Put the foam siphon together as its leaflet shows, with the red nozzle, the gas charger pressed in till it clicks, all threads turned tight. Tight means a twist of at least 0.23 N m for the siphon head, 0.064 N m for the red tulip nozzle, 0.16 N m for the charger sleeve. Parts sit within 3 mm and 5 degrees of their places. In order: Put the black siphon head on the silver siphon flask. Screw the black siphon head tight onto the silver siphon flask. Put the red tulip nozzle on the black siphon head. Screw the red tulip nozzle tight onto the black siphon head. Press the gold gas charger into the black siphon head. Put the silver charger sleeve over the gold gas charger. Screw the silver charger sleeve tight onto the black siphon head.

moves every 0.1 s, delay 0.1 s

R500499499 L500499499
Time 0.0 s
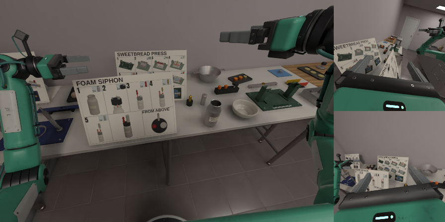C543 R544521350447523582584501554110e627581314 L427551373593509537537491408110e382615291

R500497499 L500497499
R500493498e499495500 L500492499e501493501
R500486498e500488499 L500486498e501486500
R500479498e500482499 L500479498e501480500
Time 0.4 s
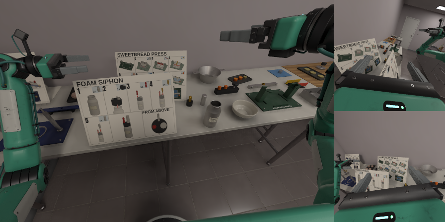C543 R544520350447523582584502554110e627582314 L427551373593509537537491408110e382615291

R500475498e499478501 L500475498e500477502
R500472499e498475503 L500472499e499475503
R500474499e499477502 L500474499e500476502
R500476499e499479501 L500476499e501477502
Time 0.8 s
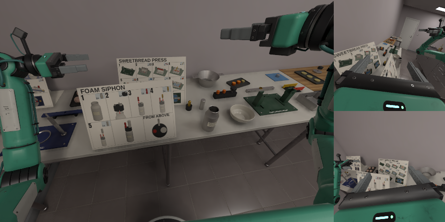C543 R544519350447523582584501554110e627581315 L427549373593509537537491408110e382615292

R500477498e499480500 L500477498e501478501
R500478498e500480500 L500478498e501478501
R500479498e500481499 L500478499e500479501
R500479499e500482500 L500479499e500479501
